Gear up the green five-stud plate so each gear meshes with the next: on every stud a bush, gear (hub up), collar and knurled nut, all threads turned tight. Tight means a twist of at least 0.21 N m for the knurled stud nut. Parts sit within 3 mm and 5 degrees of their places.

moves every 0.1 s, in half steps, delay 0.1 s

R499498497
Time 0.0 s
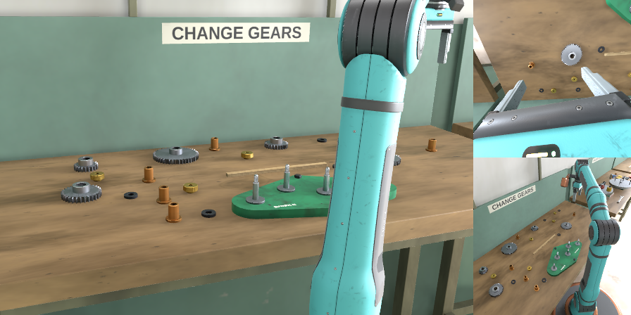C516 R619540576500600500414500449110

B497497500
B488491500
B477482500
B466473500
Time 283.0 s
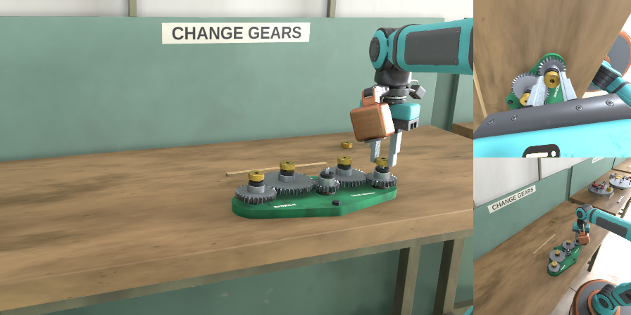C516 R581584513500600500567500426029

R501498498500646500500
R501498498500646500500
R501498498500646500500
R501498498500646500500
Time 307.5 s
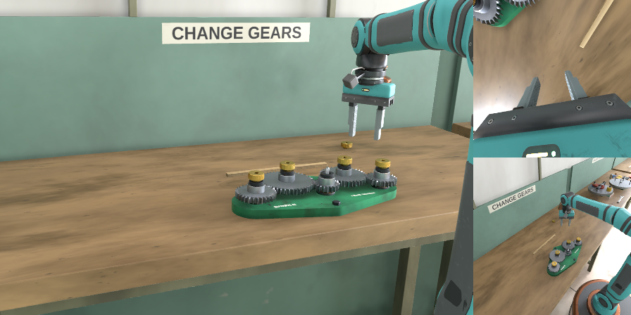C516 R581582558500600499411501545050

R500518599502408501500
R501518601500406500500
R501520601500406500500
R499520601500408500500
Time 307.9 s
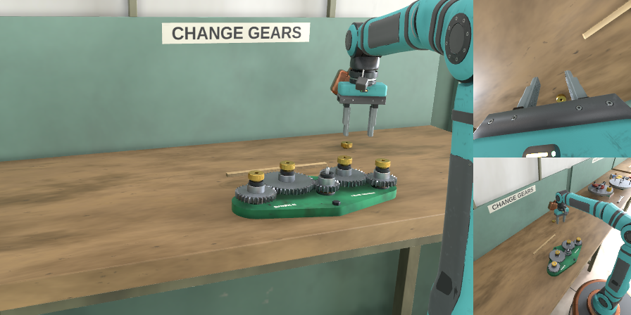C516 R581585576500600500401500489050

R500522599502410501500
R498526592502420501500
R499528584502434501500
R499528562500456500500
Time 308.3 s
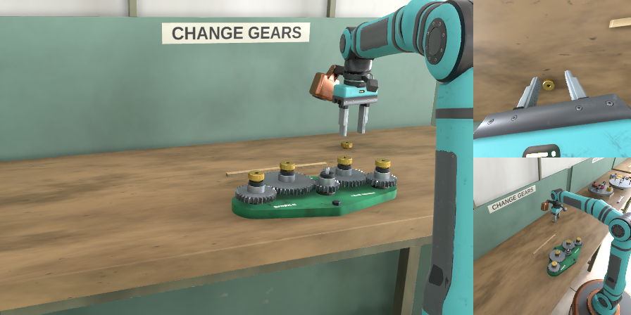C516 R581589590500600500414500448050

R499526540
R499516519
R500508506
hold
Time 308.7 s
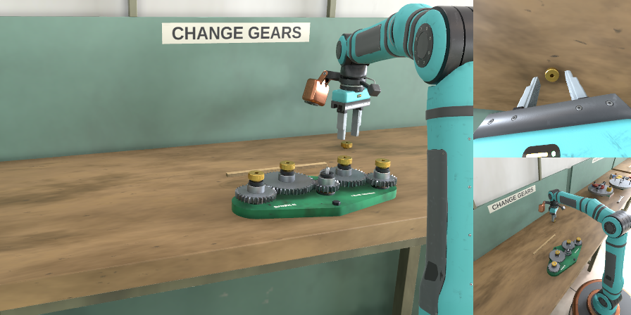C516 R580594599500600500426500433050

hold
hold
hold
R499510497
R499522497
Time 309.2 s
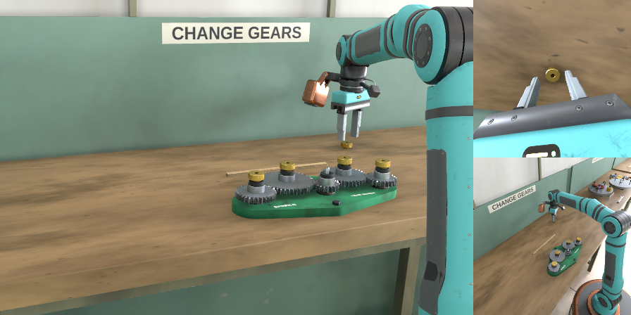C516 R581594599500600500426500433050

R497530497
R499530497
R499520497
hold
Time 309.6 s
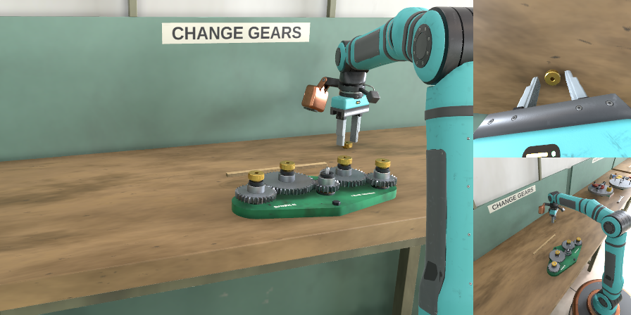C516 R580598599500600500426500433050

hold
R499498497502500501460
R499498497502500501460
R499498497500500500460
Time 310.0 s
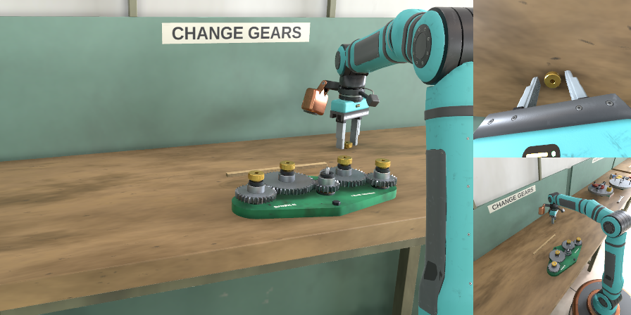C516 R580600599500600500426500433049

R499498497500500500471
hold
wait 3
R499484497
R498468495500498500500
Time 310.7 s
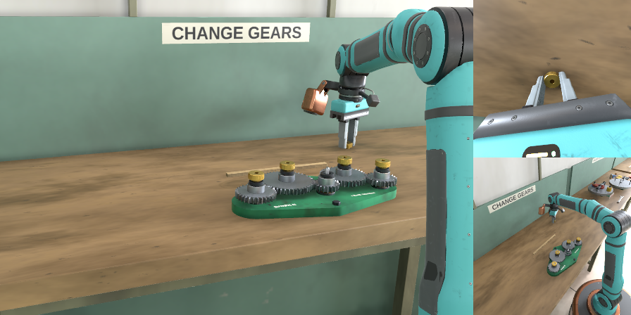C516 R580600599500600500426500433029

R495442481500490500500
R488424459500482500500
R476422420500474500500
R463434387500468500500
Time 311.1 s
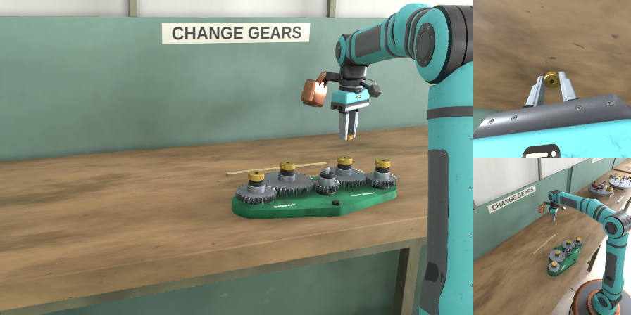C516 R579592596500600500430500429029

R456452360500464500500
R453464351500462500500
R453472346500462500500
R451474345500462500500
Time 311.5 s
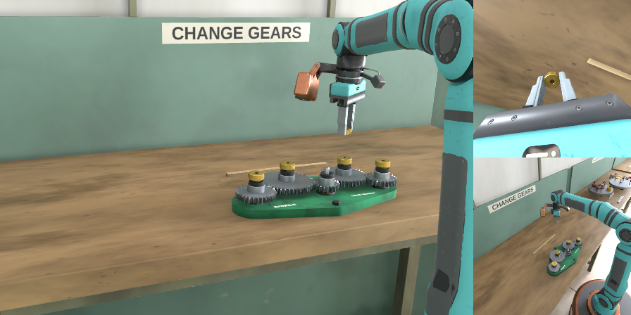C516 R573584575500600501445501416029

R451476345499462502500
R452476344499462502500
R452476344497462501500
R452476344498462499500
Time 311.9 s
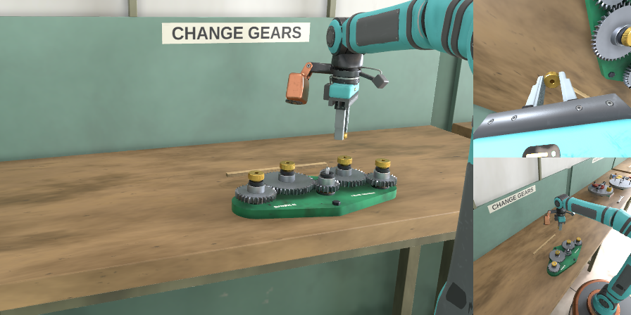C516 R564580547500600501467501406029

R452480344498462499500
R451484345499464502500
R454490349499464502500
R456494356499466502500
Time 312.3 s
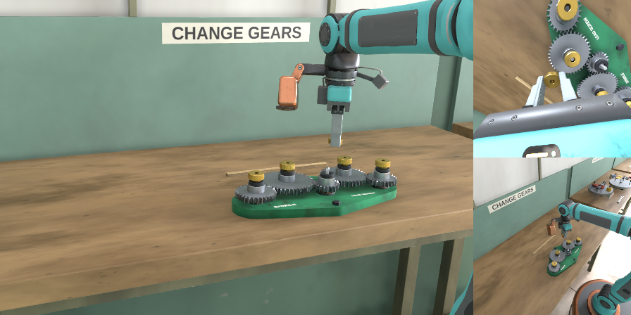C516 R558578526500600501484501401029

R463502376497472501500
R469506398497480501500
R478512429
R486514454
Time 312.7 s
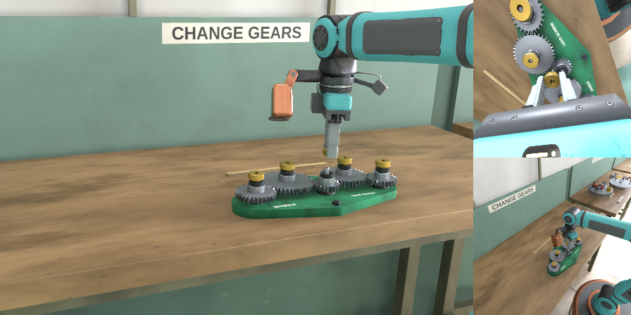C516 R551579505500600500500500400029

R492510476
hold
hold
hold
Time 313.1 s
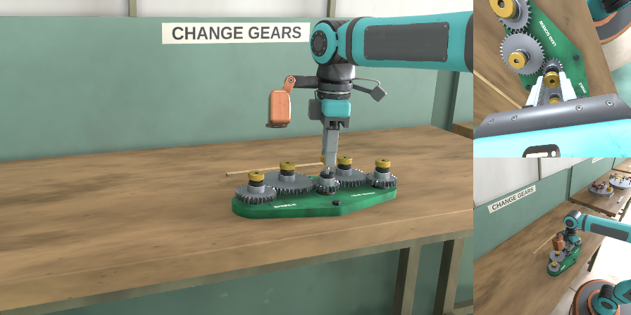C516 R550580503500600500500500400029

hold
R501500498
R501506496
R501510496
R501512498
R501512498
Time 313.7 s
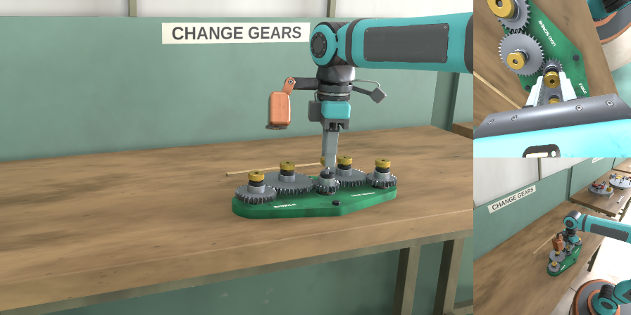C516 R550581502500600500500500400029

R501512498
R501512498
hold
hold
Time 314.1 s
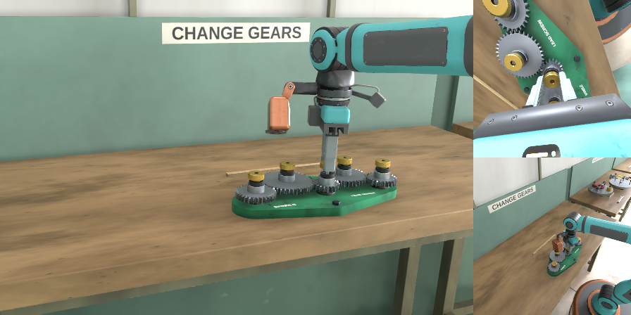C516 R550584502500600500500500400029

hold
R501502498500510500500
R501502498500528500500
R501502498500566500500
R501502498500604500500
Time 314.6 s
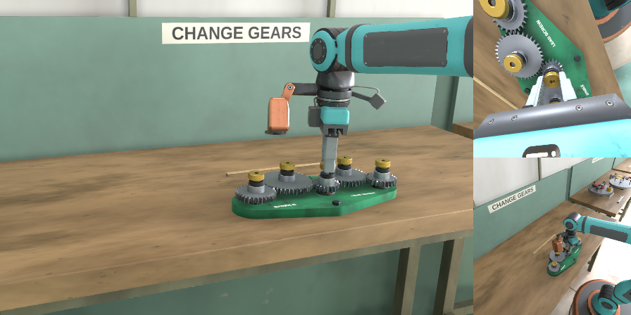C516 R550584502500600500495500400029

R501502498500630500500
R501502498500644500500
R501502498500648500500
R501502498500650500500
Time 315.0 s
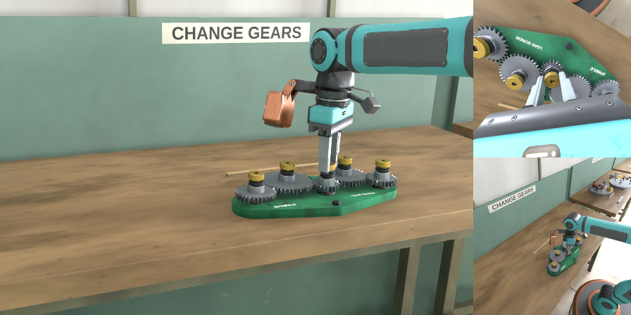C516 R550584502500600500438500421029

R501502498500650500500
R501502498500652500500
R501502498500652500500
R501502498500652500500
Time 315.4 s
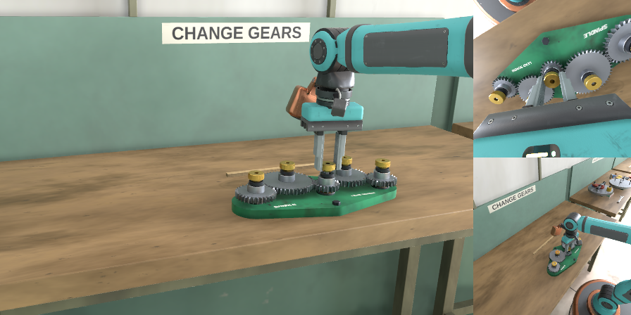C516 R550584502500600500400500502029

R501502498500650500500
R501502498500650500500
R501502498500650500500
R501502498498652499500
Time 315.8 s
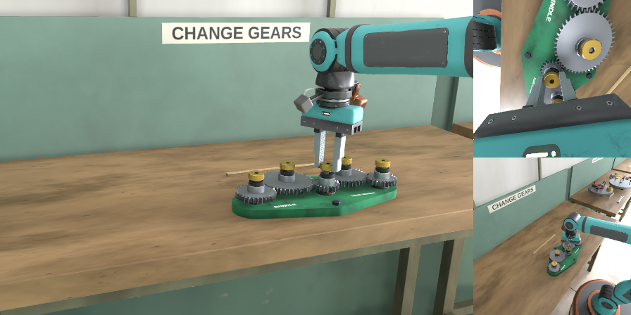C516 R550584502500600500426500568029

R501502498500652500500
R501502498500652500500
R501502498500652500500
R501502498500652500500
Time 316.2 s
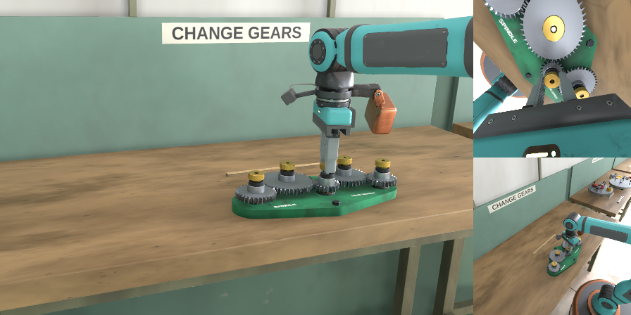C516 R550584502500600500511500599029

R501502498499640502500
R501502498499600502500
R501502498500554500512
R501502498500512500500
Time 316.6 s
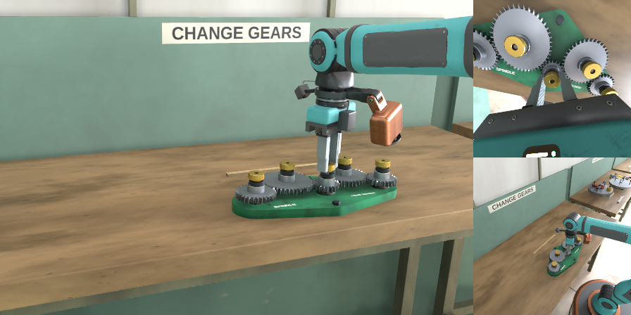C516 R550584502500600500569500573029

R501502498500478500500
R501498498500436500500
R501496498500398500500
R501496498500372500500
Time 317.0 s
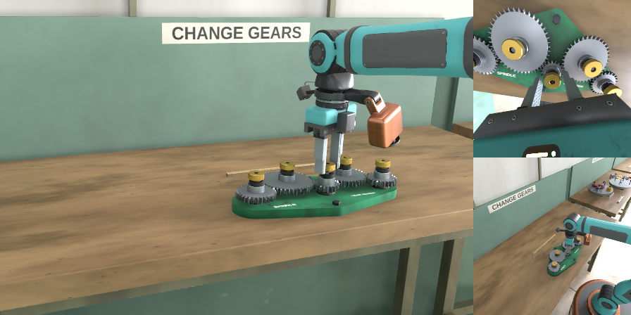C516 R550585502500600500565500576041

R501496498500360500500
R501496498500356500500
R501494498500354500500
R501496498500354500500
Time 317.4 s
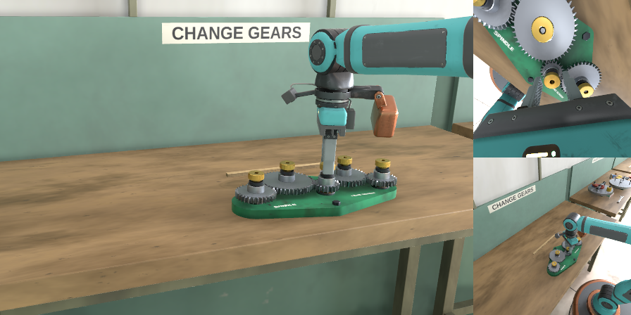C516 R550584503500600500498500600041

R501496496500354500500
R503498497500354500500
R503498499500354500500
R503498499502354501500
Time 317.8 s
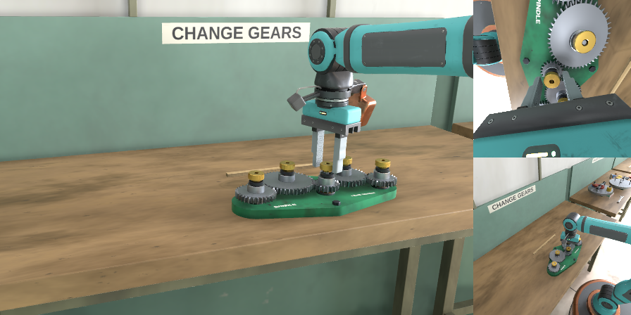C516 R550584502501600500420501560041

R501498498501354503500
R501498498499354502500
R501498498500354500500
R501498498500354500500
